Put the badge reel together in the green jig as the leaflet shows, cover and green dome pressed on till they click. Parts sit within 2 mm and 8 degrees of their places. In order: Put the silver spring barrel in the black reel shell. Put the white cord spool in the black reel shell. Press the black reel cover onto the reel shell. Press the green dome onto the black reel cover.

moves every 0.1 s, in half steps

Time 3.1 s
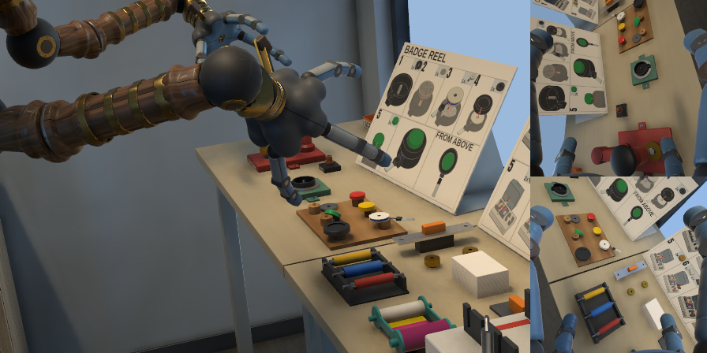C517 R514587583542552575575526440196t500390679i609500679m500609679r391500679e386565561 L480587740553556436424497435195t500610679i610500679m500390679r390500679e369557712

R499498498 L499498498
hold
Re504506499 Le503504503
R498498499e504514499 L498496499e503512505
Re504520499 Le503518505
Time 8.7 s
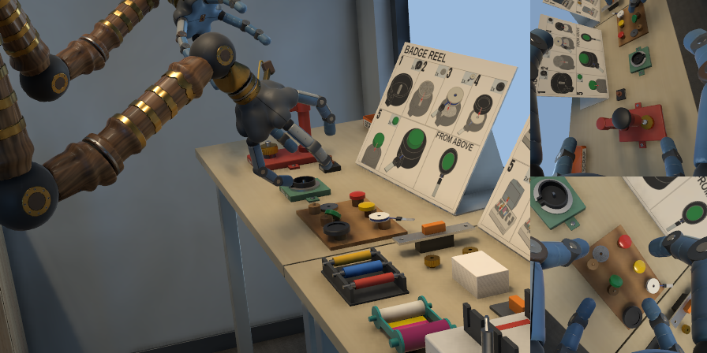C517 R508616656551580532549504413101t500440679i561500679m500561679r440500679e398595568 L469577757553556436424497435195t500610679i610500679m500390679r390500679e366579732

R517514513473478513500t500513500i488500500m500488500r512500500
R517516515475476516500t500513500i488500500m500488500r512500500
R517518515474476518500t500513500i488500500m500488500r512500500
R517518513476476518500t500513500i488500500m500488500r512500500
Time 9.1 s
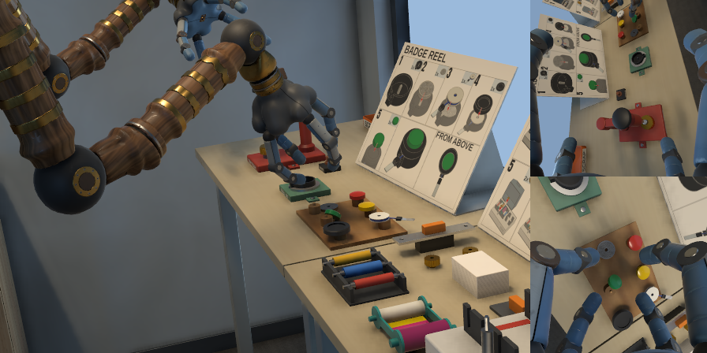C517 R511620659538589524562494422075t500454679i549500679m500548679r452500679e417591573 L469577757552556436424497435195t500610679i610500679m500390679r390500679e366579732

R518520511479476517500t500513500i488500500m500488500r512500500
R515522513481474517500t500513500i488500500m500488500r513500500
R513522512480474519500t500506500i488500500m500488500r513500500
R514522510482474520500t500506500i493500500m500493500r506500500
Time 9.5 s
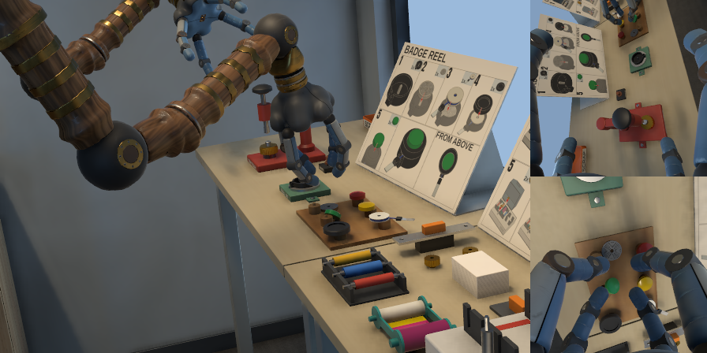C517 R515626662520597512579491439042t500471679i533500679m500532679r468500679e433585578 L469577757552556436424497435195t500610679i610500679m500390679r390500679e366579732

R512520510484474520500i494500500m500494500r506500500
R510516507484474520500t500504498i496500498m500496498r504500498
R507512504487478517500t500508496i489500495m500489495r512500495
R504508501492484514500t500499500i498500500m500498500r501500500
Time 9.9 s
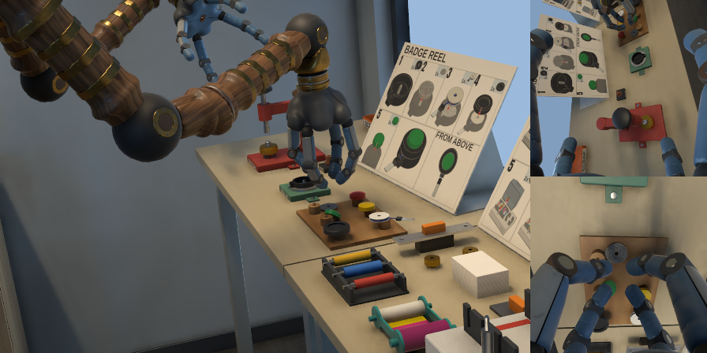C517 R517631664504600502590497456029t500477677i525500677m500525677r476500677e446576584 L469577757552556436424497435195t500610679i610500679m500390679r390500679e366579732

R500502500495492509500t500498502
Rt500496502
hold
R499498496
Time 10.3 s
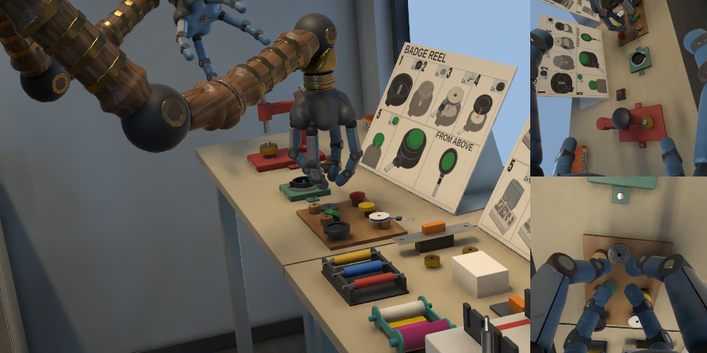C517 R517631664500600500591500459031t500474679i525500679m500525679r475500679e448574586 L469577757552556436424497435195t500610679i610500679m500390679r390500679e366579732

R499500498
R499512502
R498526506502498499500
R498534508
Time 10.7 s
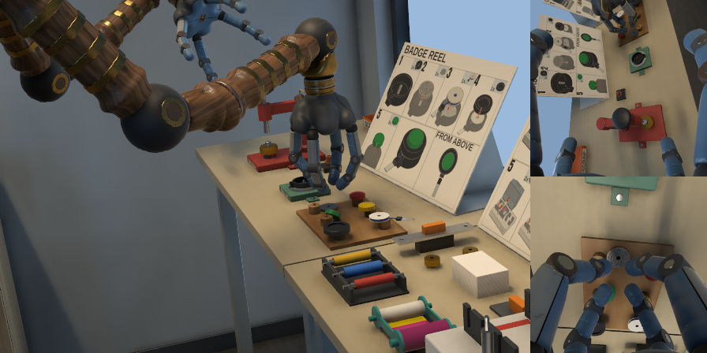C517 R517634665500600500592500460031t500474679i525500679m500525679r474500679e448575586 L469577757552556436424497435195t500610679i610500679m500390679r390500679e366579732

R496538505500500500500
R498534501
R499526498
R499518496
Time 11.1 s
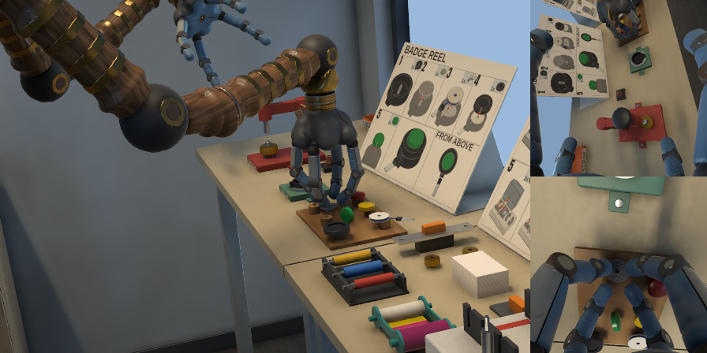C517 R517642666500600500592500460031t500474679i525500679m500525679r474500679e447575587 L469577757552556436424497435195t500610679i610500679m500390679r390500679e366579732

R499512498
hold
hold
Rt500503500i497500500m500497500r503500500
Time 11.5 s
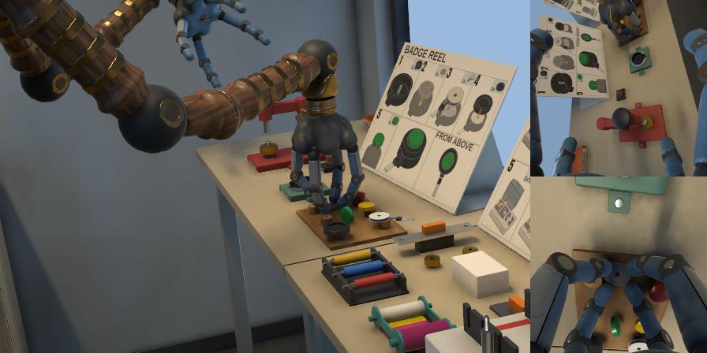C517 R517644666500600500592500460031t500475679i525500679m500525679r474500679e447575587 L469577757552556436424497435195t500610679i610500679m500390679r390500679e366579732

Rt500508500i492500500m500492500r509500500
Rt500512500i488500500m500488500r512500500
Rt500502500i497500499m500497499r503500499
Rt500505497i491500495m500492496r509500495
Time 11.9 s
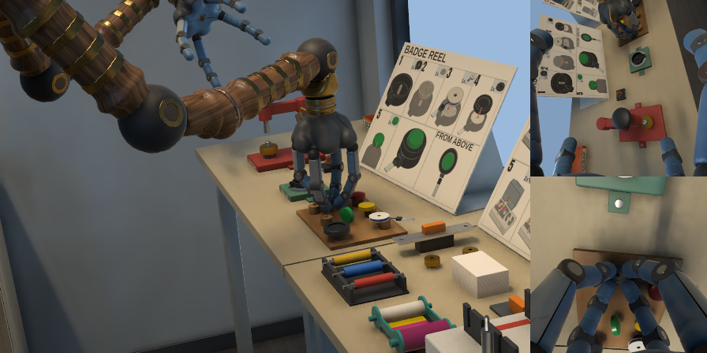C517 R517643666500600500592500460018t500481679i520500680m500519680r480500680e447575587 L469577757552556436424497435195t500610679i610500679m500390679r390500679e366579732

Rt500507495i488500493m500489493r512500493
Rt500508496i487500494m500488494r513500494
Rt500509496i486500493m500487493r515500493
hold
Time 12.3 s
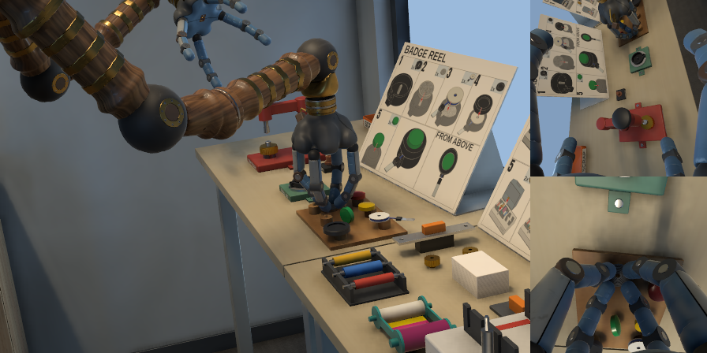C517 R517643666500600500592500460018t500482679i520501679m499519679r480499680e447575587 L469577757552556436424497435195t500610679i610500679m500390679r390500679e366579732

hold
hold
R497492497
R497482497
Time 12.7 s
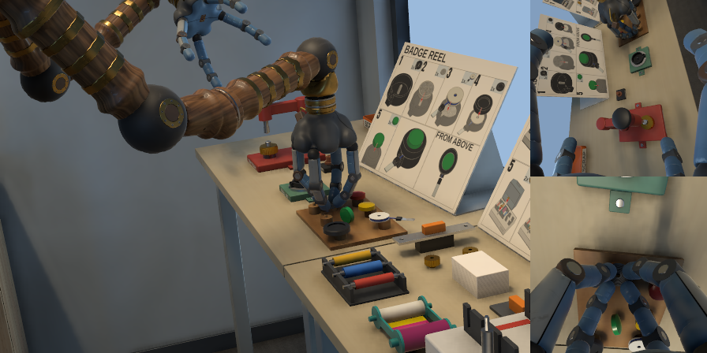C517 R516642666500600500592500460016t500482679i519501679m499518679r481499680e447575587 L469577757552556436424497435195t500610679i610500679m500390679r390500679e366579732

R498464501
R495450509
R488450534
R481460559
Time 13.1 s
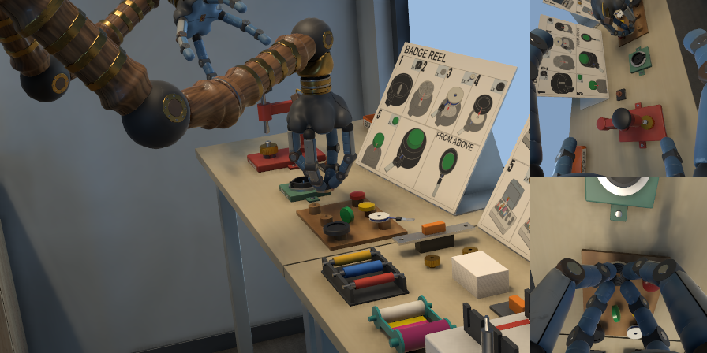C517 R515633671500600500592500460016t500482679i519501679m499518679r481499680e448574589 L469577756552556436424497435195t500610679i610500679m500390679r390500679e366579732

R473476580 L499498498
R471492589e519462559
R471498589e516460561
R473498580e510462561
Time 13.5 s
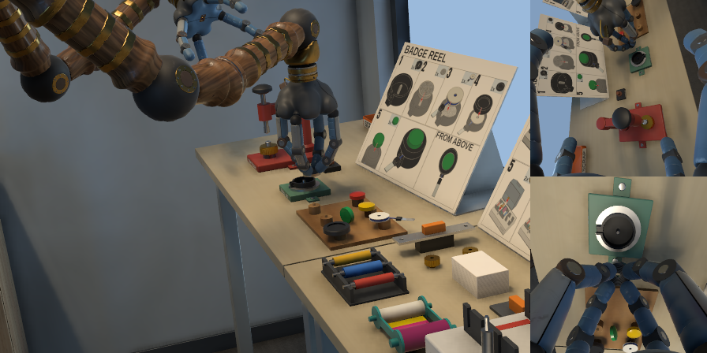C517 R509631691500600499592500460016t500482679i519501679m499518679r481498680e452566602 L469577757552556436424497435195t500610679i610500679m500390679r390500679e366579732

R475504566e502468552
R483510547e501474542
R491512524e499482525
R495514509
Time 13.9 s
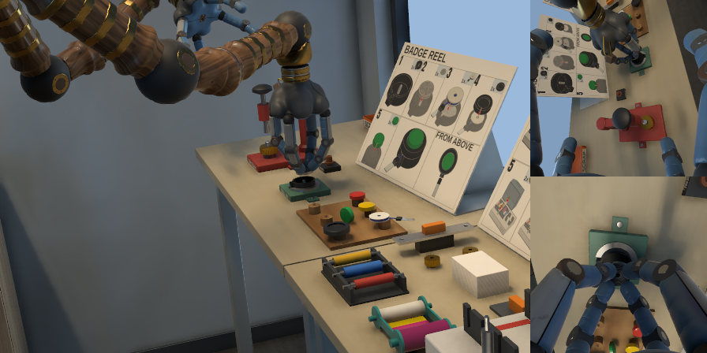C517 R506634700500600499591500460016t500482679i519502679m499518679r481498680e452561611 L469577757552556436424497435195t500610679i610500679m500390679r390500679e366579732

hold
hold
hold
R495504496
